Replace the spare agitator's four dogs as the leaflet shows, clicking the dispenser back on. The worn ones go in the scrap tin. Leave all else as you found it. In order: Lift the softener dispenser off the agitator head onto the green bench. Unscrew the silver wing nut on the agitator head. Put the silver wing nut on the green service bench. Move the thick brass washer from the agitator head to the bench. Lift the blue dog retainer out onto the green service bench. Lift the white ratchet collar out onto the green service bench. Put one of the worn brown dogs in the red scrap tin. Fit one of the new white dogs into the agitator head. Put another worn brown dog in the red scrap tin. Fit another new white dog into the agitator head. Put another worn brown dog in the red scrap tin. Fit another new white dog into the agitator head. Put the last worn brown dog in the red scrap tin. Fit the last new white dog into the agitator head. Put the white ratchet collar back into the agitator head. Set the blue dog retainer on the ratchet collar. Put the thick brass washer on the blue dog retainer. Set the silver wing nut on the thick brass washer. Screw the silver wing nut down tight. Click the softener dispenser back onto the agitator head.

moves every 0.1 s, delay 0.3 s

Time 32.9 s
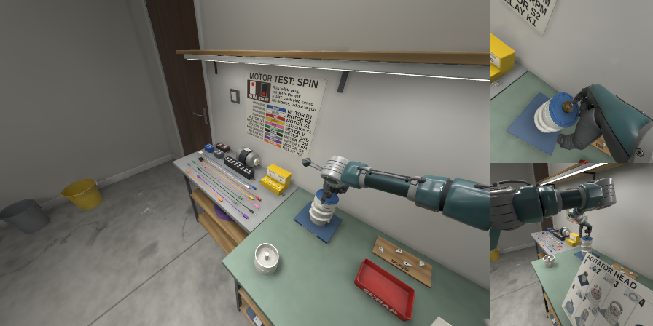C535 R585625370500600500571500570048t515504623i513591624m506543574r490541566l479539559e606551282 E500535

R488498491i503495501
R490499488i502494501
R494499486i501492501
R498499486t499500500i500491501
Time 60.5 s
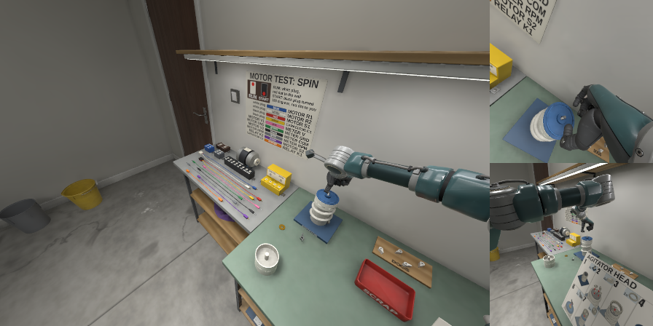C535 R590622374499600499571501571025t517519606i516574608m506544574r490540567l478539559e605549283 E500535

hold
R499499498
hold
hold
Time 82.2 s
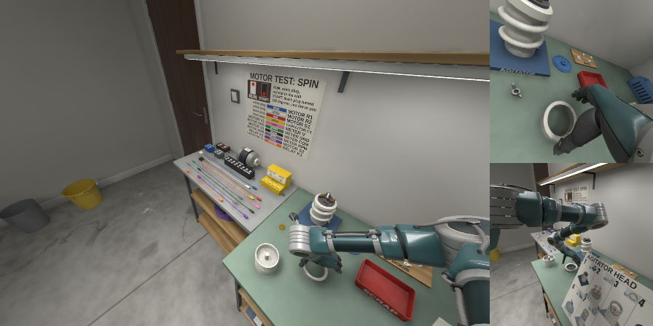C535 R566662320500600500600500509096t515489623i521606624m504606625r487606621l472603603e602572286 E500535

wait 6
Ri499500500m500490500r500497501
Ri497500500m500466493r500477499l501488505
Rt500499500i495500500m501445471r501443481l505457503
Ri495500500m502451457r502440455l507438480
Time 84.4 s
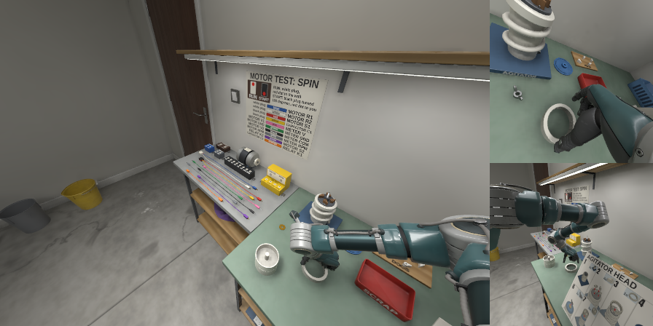C535 R567659322500600500599500512060t515494624i516594626m506544575r490540566l478539560e603571285 E500535

R513455526500484500500t500512500i500488500
R514455525500484499500t500511500i500488500
R514456526501484499500t500510500i500488500
R514456526501483500500t500509500i500494500e510482482
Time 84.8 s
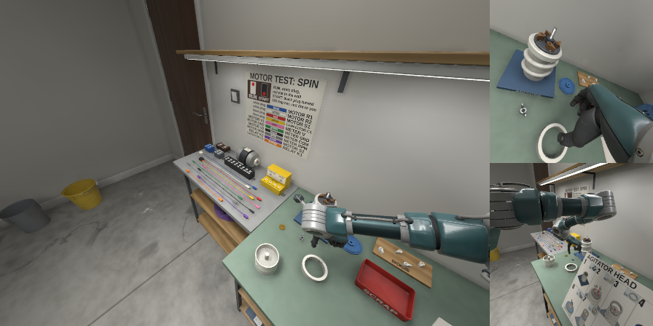C535 R572643332500600499594500533039t515508625i515579626m506544575r490540566l478539560e608562280 E500535

R515459528500482500500t500510500i500495500
R518466533500479500500t500503500
R521477539500476500500t500504499i500491498m500500499r500500499l501500499
R524489543500473500500t500502500i500499500m501500500r499500500l501500500
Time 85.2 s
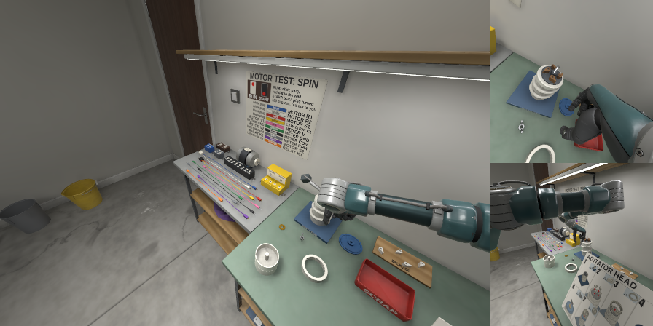C535 R580622345500600500582500557019t515522625i515567626m506544575r490540566l478539560e613552271 E500535

R524500543500473499500t500504499i500497499r500500499
R521512538501476499500t501511498i501492498m500500498r500500498l500500498
R515520529501481500500t500502500i500502500m499500500r501500500l500499500e495505510
R508525515501489500500i499505501r500500501l500500501
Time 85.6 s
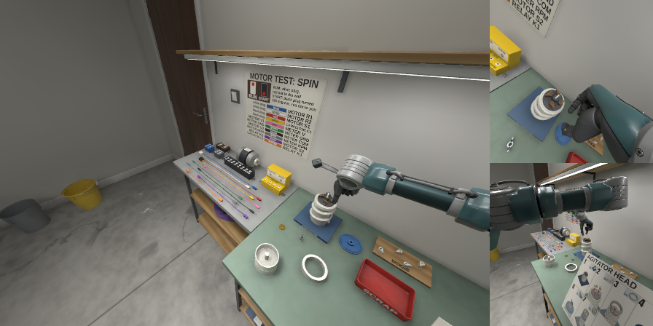C535 R589617363500600499556501583013t515526624i516563625m507544574r490540566l479539560e614552269 E500535

R501521504t499497501m500500501l500500501
R498514498
Ri500501500
R498500498500500500500
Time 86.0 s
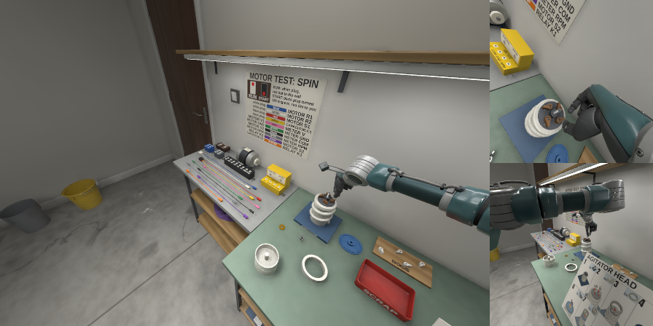C535 R594626370500600500540500592011t515528624i515564625m506544574r490540566l479539560e613554272 E500535

hold
R499499499
hold
hold
hold
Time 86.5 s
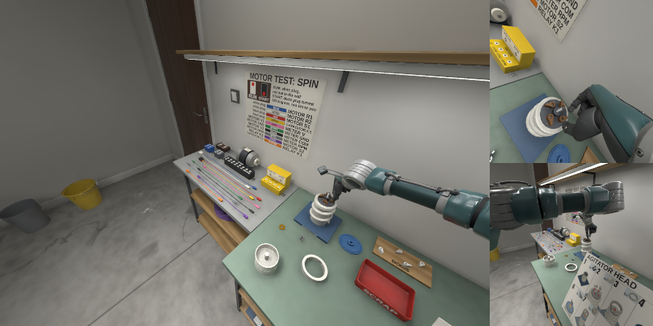C535 R594627371500600500540500592011t515528624i515565625m506544574r490540566l478539560e613555272 E500535

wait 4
R499505499
R498511499
R498513499
R499512499
R499510498
R499509498
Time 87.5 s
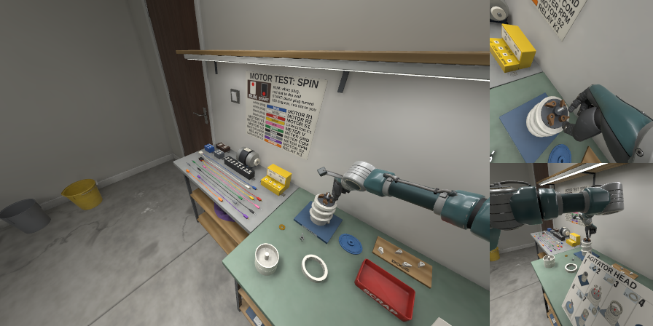C535 R594629371500600500540500592011t515528624i515565625m506544574r490540566l478539560e612556273 E500535

R499505499
hold
hold
R498499499
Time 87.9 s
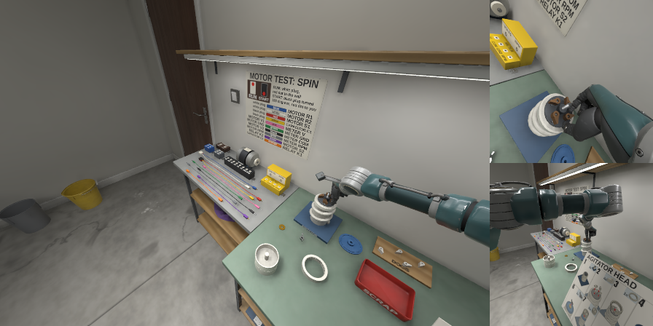C535 R594634370500600500540500592011t515528624i515565625m506544574r490540566l478539560e612558274 E500535

hold
Ri499501500
hold
hold
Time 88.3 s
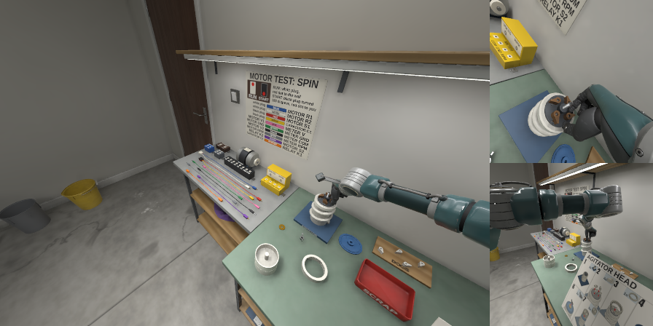C535 R594634371500600500540500592011t515528624i515565625m506544574r490540566l478539560e612558274 E500535

hold
Rt500505500i500496500
hold
Ri500496500
Rt500504500i501496500
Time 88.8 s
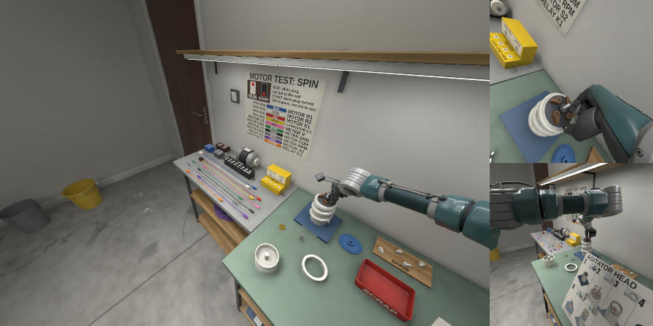C535 R594634371500600500540500592011t515528624i515565625m506544574r490540566l478539560e612558274 E500535

Rt500504500i501496500
Ri501495500
Rt500502499i500497499
Rt501505498i501494498m500500497r500500497l501500497
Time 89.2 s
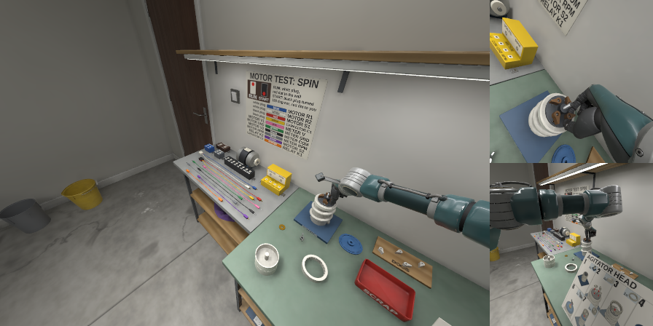C535 R594634371500600500540500592003t515534624i516560626m506544574r490540566l478539560e612558274 E500535

Rt501506498
Rt501508498i501493498m500500497r500500497
Rm500500497r500500497l500500498
Rm500500497r500500497l500500498
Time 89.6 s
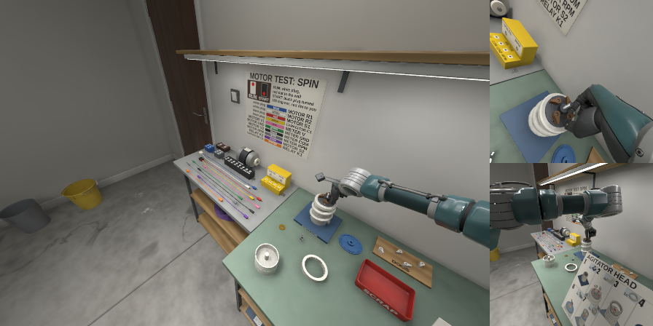C535 R594634371500600500540500592002t515534624i516559625m506544573r490540565l479539558e612558274 E500535

Rm500500497l500500498
hold
Rm500500497r500501498l500501498
hold
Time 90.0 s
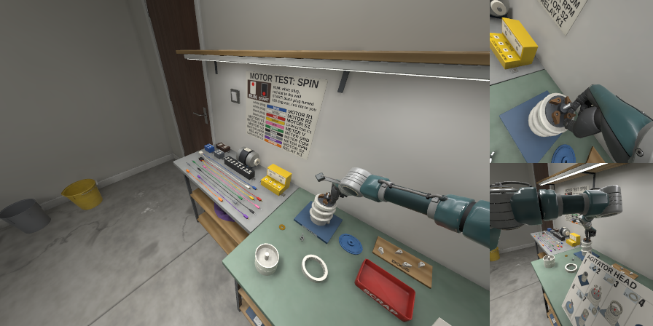C535 R594634371500600500540500592002t515535624i516559626m506544568r490540560l479539555e612558274 E500535

hold
R499495498r500501499l500501499
R499490498
R499486498
R499484499
R499480499
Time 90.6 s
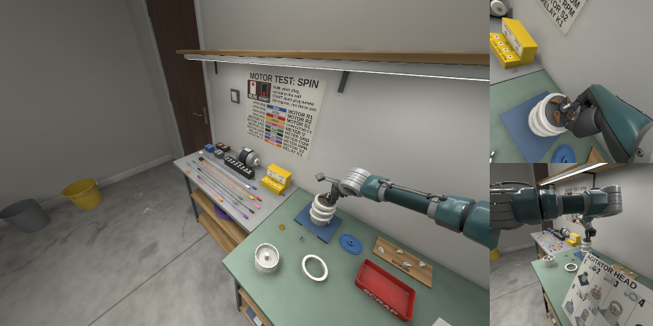C535 R594634370500600500540500592002t515535624i516559626m507544566r490541559l478540553e612557274 E500535

R500475497500501500500e502489495
R502472488500507500500
R505473477500515500500
R509484466500524500500
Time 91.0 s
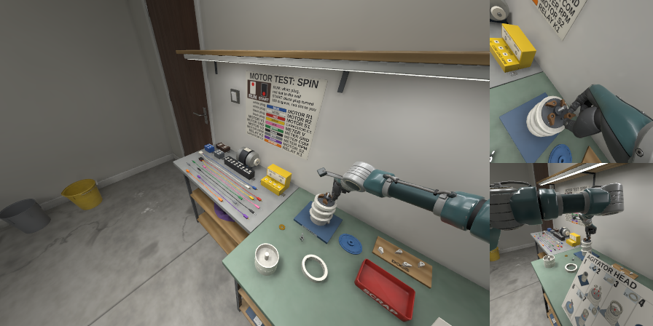C535 R594628370500600500540500592002t515535624i516559626m507544566r490541558l478541553e613556272 E500535

R512497458500530500500
R512511455499532500500
R512521455499533500500
R512528456499532500500e504507492
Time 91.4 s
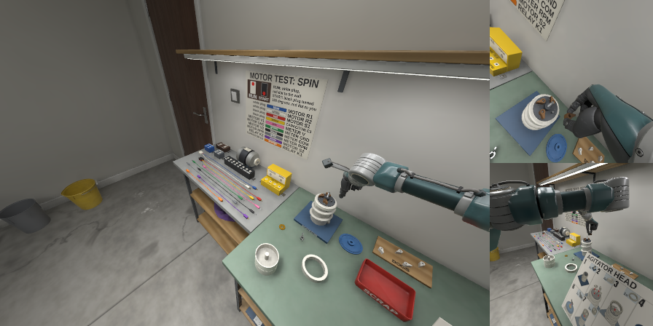C535 R597618360500600500562500579002t515535624i516559626m507544566r490541558l478541553e617553264 E500535

R512530457500532500500e503505493
R512530456500531500500
R512529456500531500500
R512529456499531500500
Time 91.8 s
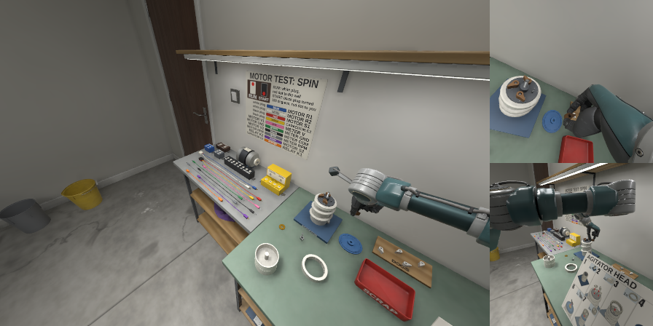C535 R602627342499600500590500543002t515535624i516559626m507544566r490541558l478541553e618556260 E500535

R512529457499531500500
R512529458500531500500
R512529458500531500500
R511529461500528500500
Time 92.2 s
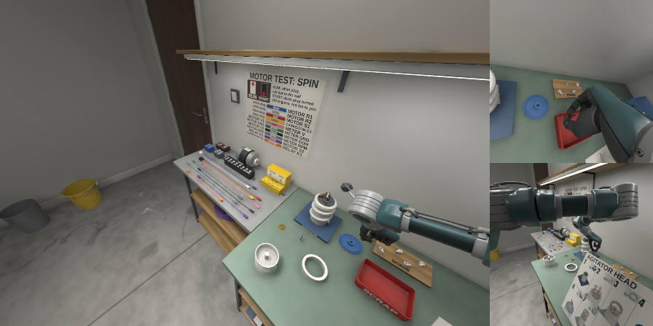C535 R607639324499600500600501499002t515535624i516559626m507544566r490541558l478541553e620559257 E500535

R509529467500524500500
R505527479500515500500e499504503
R501522491499506500500
R499512498
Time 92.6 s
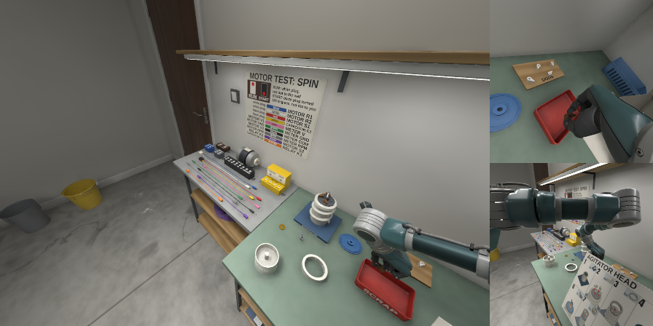C535 R612651308500600501591500458002t515535624i516559626m507544566r490541558l478541553e621563254 E500535

R499504499500500500500
hold
hold
hold
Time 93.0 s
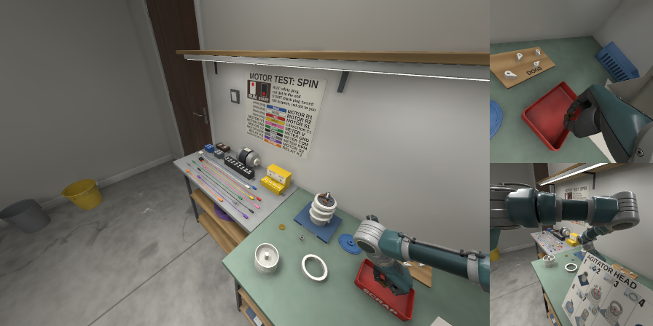C535 R613659304500600500586500450002t515535624i516559626m507544566r490541558l478541553e620564256 E500535

hold
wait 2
R501510500
R503520501
R502526501e495512511
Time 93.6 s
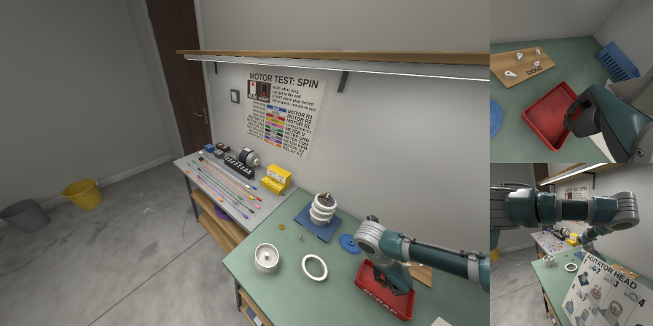C535 R613659304500600500586500450002t515535624i516559626m507544566r490541558l478541553e620564256 E500535

R500525500e495513510
R499521499e496511507
R499513499e497508505
R499506499e498503504
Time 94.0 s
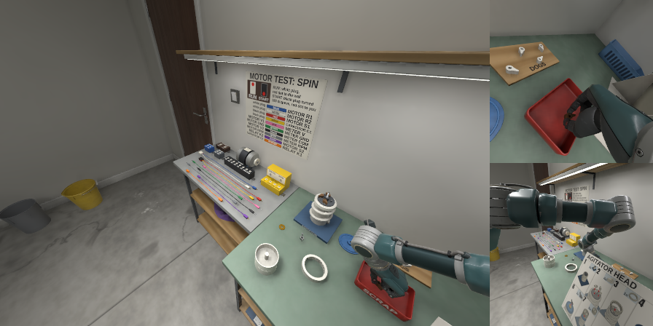C535 R614668305500600500586500450002t515535624i516559626m507544566r490541558l478541553e619567259 E500535

hold
hold
R499500499t501505499i501494498
R499499499t500502500i500498500
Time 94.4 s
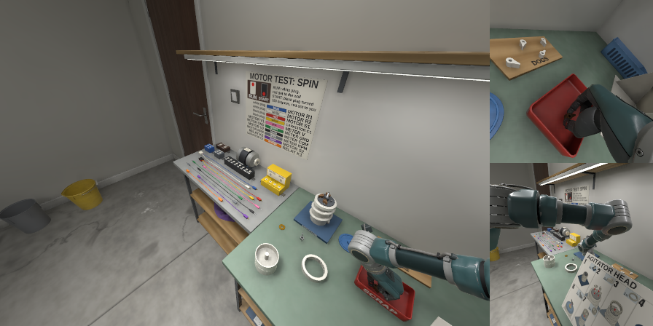C535 R615672305500600500586500450002t515535624i516559626m507544566r490541558l478541553e618570262 E500535

Rt500499500i500501500
Ri500502500
R499499499t500498500i500502500
Rt500498500i499503500
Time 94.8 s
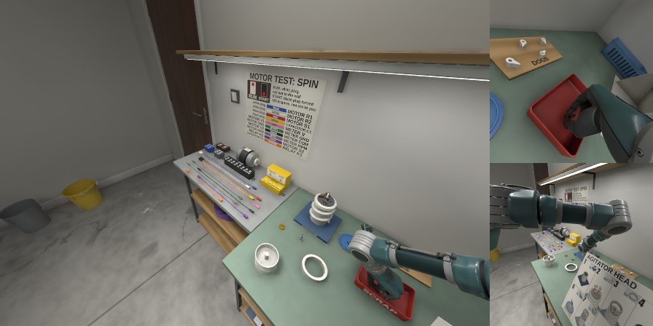C535 R614672305500600500586500450003t515534625i516559626m507544566r490541558l478541553e617570262 E500535

Rt500495500i499506500m500500501r500500501l500500501
Rt500496500i499505500m500499505r500500502
Rl501497503
Rm500500505r500500502l501498504
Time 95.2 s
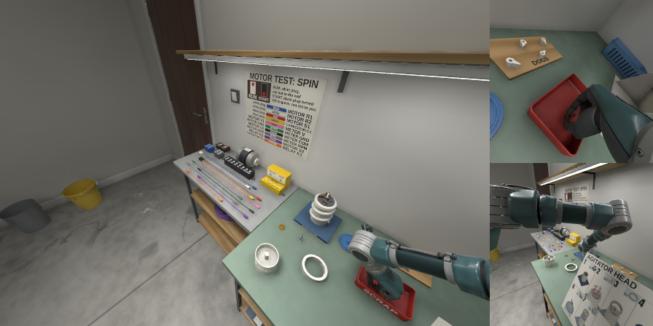C535 R614672305500600500586500450007t515531625i515562626m507544566r490541558l478541553e617570261 E500535

R499497499m500501503r500500502
R499488499i500499500m500500502
R499479499m500500502r500500502l500500502
R501471500500498500500
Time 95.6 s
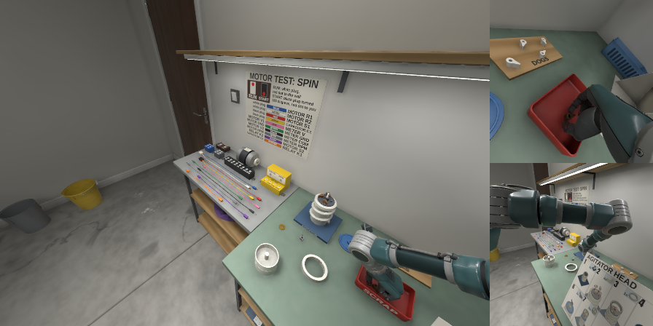C535 R614672305500600500586500450012t515528625i515566626m507544572r490541561l479539557e618569261 E500535

R507469502500495500500r500500502l500500502
R521473508500484499500m499500501r500500502
R535480513500473499500
R543489517499467500500
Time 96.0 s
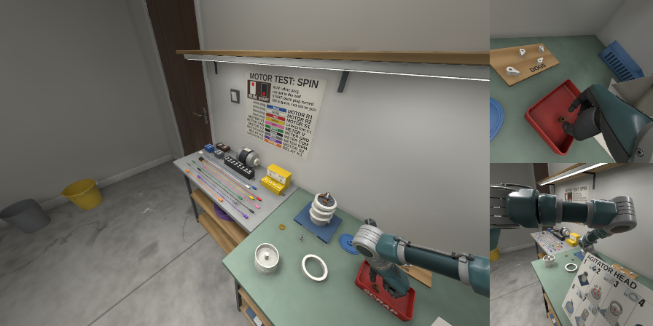C535 R616661305499600500588501453011t515528625i515565626m507543573r490541563l479539559e620566255 E500535

R546495518500465500500r500499501
R546499518500465499500
R546500518500465499500
R545503518500465499500
